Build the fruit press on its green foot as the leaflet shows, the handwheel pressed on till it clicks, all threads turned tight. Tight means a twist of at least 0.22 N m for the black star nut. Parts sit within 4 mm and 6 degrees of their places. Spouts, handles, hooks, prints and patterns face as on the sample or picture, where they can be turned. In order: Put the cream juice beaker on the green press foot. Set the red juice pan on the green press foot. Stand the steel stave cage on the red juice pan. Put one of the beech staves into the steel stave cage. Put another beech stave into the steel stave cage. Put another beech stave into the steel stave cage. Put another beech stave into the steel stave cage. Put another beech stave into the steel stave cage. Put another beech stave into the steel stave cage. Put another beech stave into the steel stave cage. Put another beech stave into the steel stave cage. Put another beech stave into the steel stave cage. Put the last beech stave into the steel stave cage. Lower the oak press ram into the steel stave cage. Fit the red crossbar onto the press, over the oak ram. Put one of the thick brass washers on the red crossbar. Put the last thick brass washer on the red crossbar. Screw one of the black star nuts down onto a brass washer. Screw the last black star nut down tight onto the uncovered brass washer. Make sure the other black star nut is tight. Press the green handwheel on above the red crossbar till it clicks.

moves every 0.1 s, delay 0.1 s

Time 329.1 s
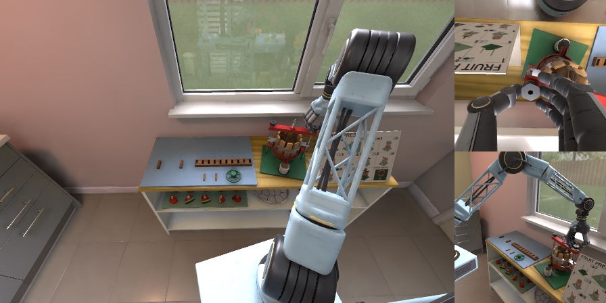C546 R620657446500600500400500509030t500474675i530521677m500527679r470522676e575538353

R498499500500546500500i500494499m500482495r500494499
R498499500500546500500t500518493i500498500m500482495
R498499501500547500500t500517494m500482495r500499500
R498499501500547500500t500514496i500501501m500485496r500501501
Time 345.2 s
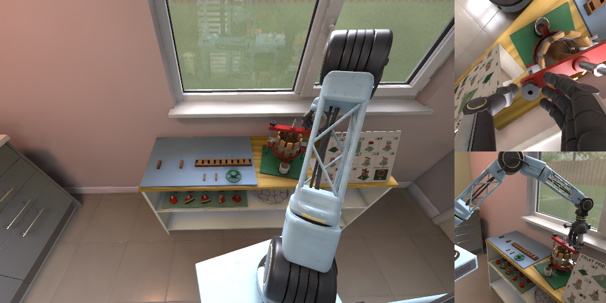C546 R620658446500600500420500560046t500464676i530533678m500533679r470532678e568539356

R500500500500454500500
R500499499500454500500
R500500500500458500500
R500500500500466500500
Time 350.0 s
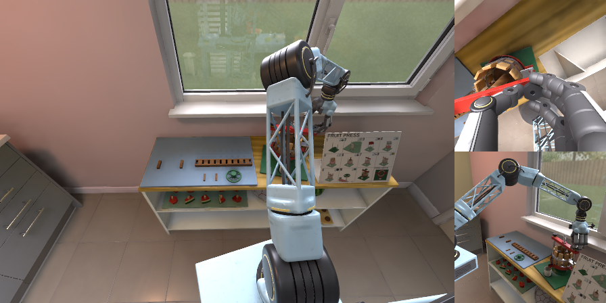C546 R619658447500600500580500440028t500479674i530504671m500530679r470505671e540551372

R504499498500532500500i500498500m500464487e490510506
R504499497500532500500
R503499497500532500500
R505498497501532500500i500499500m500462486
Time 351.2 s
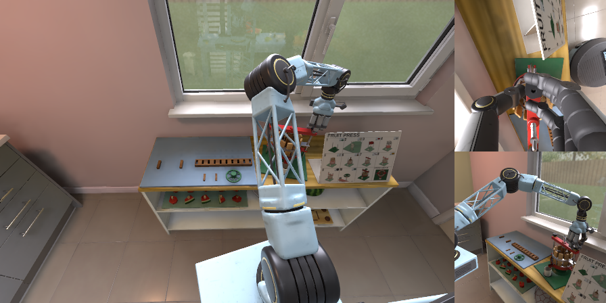C546 R619658448499600500470500405027t500480674i530497668m500531680r470501670e530562378

hold
R502499492499504499500t500527486i500503501m500474492
R502499492499506499500t500510496i500501500m500491498
Rt500499500m500500501
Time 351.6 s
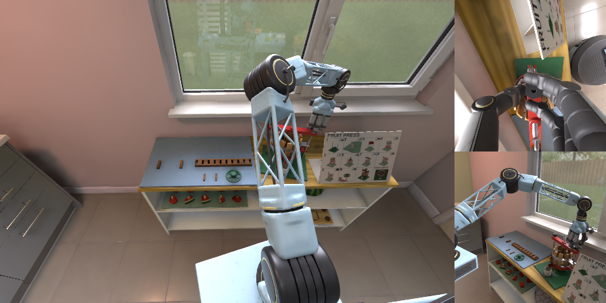C546 R619658448500600500468500405028t500480674i530497668m500531680r470501670e530563379

Rm500501500r500501500
R502500494500502500500t500502499i500503501m500502500r500502500
Rt500503499
Rt500502499i500504501m500504500r500504501
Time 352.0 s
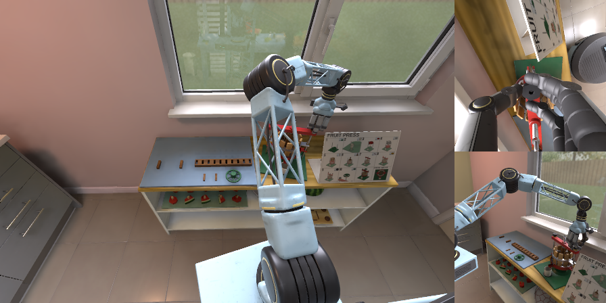C546 R620658447500600500465500406034t500474675i530498668m500532680r470502670e530563379

Rt500497499i500513504m500505499r500513504
Rt500491499i500525507m500506498r500522506
R500499498t500487500i500528508m500506499r500525506
R500493499t500488500i500522505m500503499r500519504
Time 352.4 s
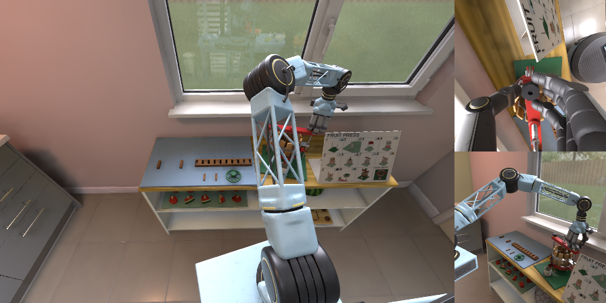C546 R620658446500600500464500407048t500467675i530520675m500538679r470522676e530562379

R499487500t500495501i500513503m500500499r500512502
R499482500t500500501i500507501m500498499
R499481501500499500500m500497500
R494482502500496500500m500497500
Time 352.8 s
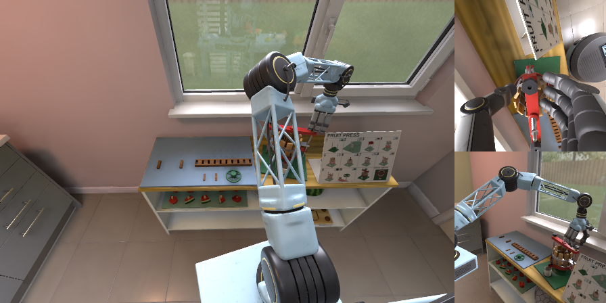C546 R620652446500600500464500407053t500462676i530533678m500538678r470533678e530560378

R488485503500491500500m500497500
R482488504500487500500
R478490505500484500500
R476492505500482500500
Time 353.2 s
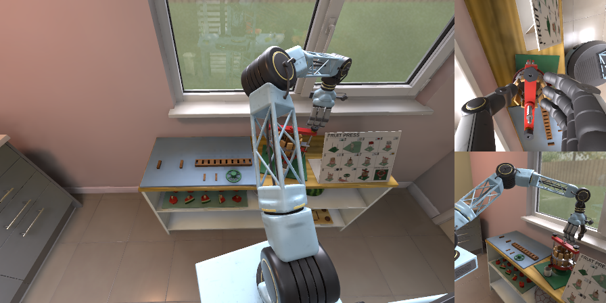C546 R614646448500600500479500402049t500463676i530534678m500535678r470534678e527556375

R475493505500481500500
R475493505500482500500e488493493
R475494506500482500500
R475496506500482500500
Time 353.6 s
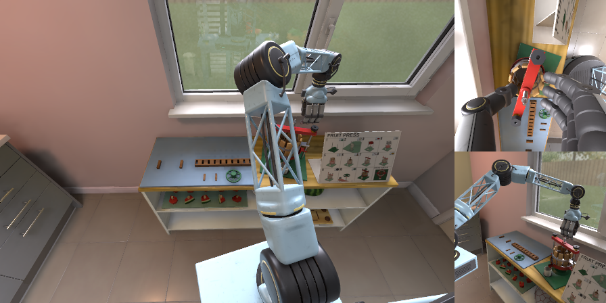C546 R603643450500600500507500400049t500463676i530534678m500535678r470534678e522552371

R475497505500481501500
R475499505500481501500
R475500506500482500500
R475500505500482500500
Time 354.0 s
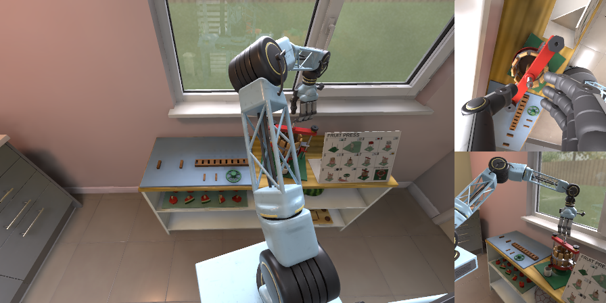C546 R591642453500600500538500407049t500463676i530534678m500535678r470534678e518548367

R475499505500482500500
R476500505500482500500
R475501506500482500500
R475503506500482500500
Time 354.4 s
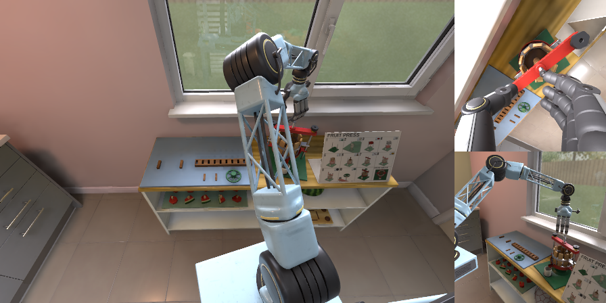C546 R580642456500600500562500421049t500463676i530534678m500535678r470534678e514545364

R475507505500482500500
R476513505500482500500e492503500
R477516505500483501500e492504501
R480516504500486501500
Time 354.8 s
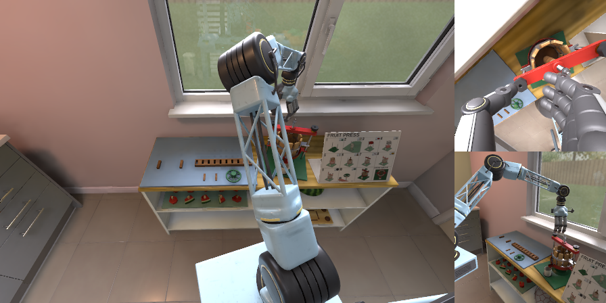C546 R571646458500600500579500438049t500463676i530534678m500535678r470534678e512545363

R485514503500489500500
R491517502500493500500
R497519501
R501517500
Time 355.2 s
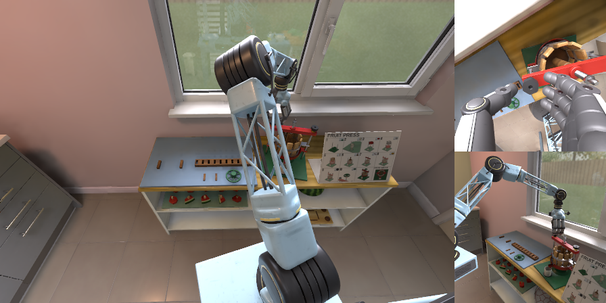C546 R565654459500600500587500450049t500463676i530534678m500535678r470534678e510548365

R500512499
R499506499
R500502500
hold
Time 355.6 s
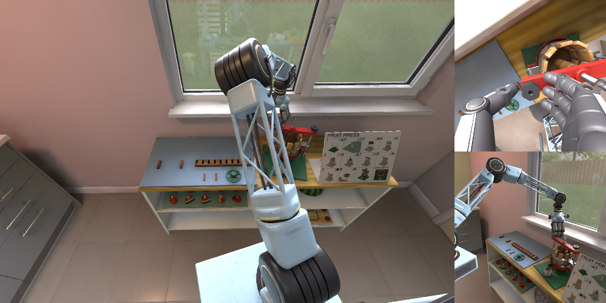C546 R565658459500600500587500450049t500463676i530534678m500535678r470534678e510549366

hold
Rt500502500i500499500m500498500r500499500
R501499499t500505500i500495500m500495500r500496500
Rt500509500i500492500m500492500r500492500
Rt500511500i500490500m500490500r500490500
Rt500512500i500489500m500489500r500489500
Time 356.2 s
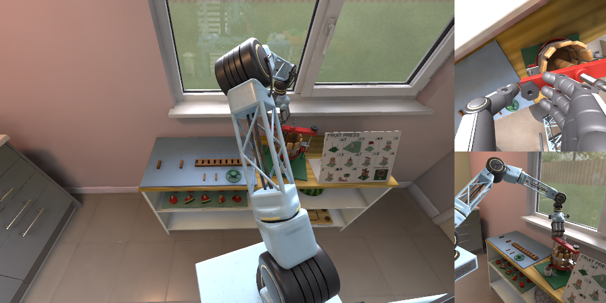C546 R565657459500600500587500450041t500467676i530530678m500531678r470530678e510549365

Rt500501500i500501500m500501500r500501500
Rt500514494i500496498m500494497r500496498
Rt500529486i500489495m500485494r500489495
Rt500539479i500481493m500478492r500481493
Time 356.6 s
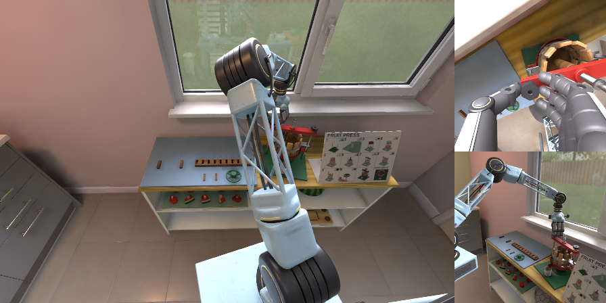C546 R565658459500600500587500450030t500474675i530523677m500527678r470523677e510549365

R502499499500501500500m500477492r500486495
R503499498500505500500t500536481i500489496m500471490r500490497
R504498497500510500500t500534482i500494499m500469490
R504498497500516500500i500497500m500468490
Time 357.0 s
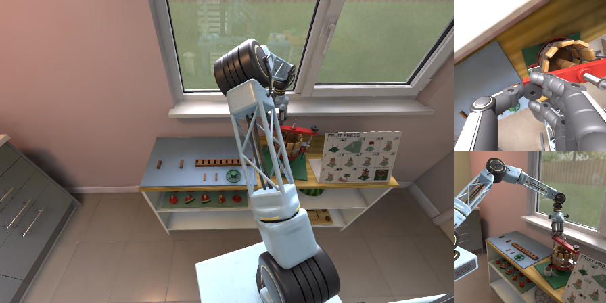C546 R565658459500600500585500448028t500479674i530506671m500530678r470506671e509549365

R504498497500521500500m500468489
R506498497500524500500
R506498497501525500500i500499499m500465487
R507498498501525500500
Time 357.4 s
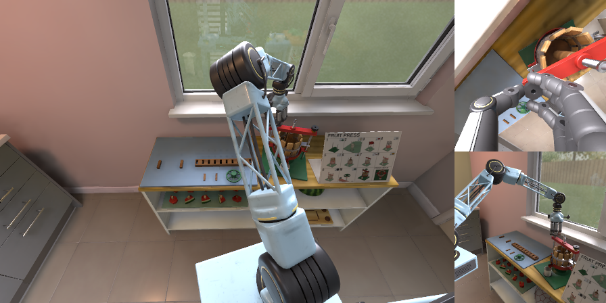C546 R564658459500600500565499424027t500480673i530502670m500530679r470504670e506552366

R507498498500525500500t500535481i500502501m500470491
R508498497500526500500
R507498496500525500500m500470490e491507502
R505499494500520500500t500534481
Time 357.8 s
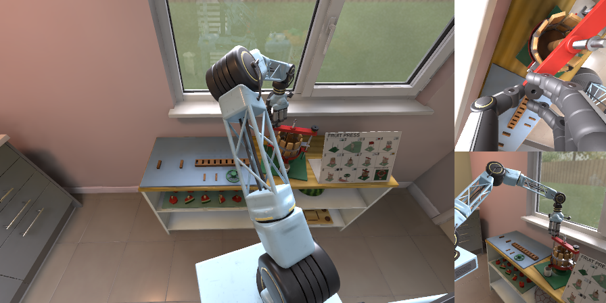C546 R564658460500600500539500408028t500480673i530502670m500532679r470504670e504554367

R505499494500515500500
R507499494500509500500
hold
hold
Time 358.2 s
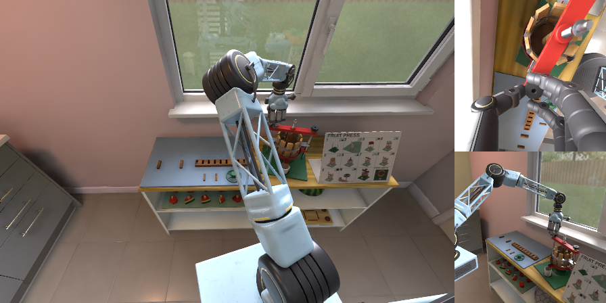C546 R564658460500600500519500402027t500481673i530501670m500531679r470504670e502556368

R506499494500504500500t500526487i500501500m500476493
R506499494500505499500t500509496m500492498
R506499494500504499500t500499500i500501500m500501500
Rr500501500
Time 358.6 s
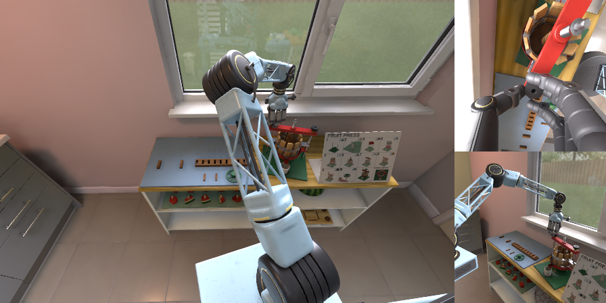C546 R564658460500600500517500401028t500480673i530501670m500532679r470504670e501556368

R505499495500502500500t500502499i500502501m500502500r500502500
Rt500504499i500502501m500502500
Rt500503498i500504501m500504500r500504501
Rt500499499i500513504m500505500r500513504
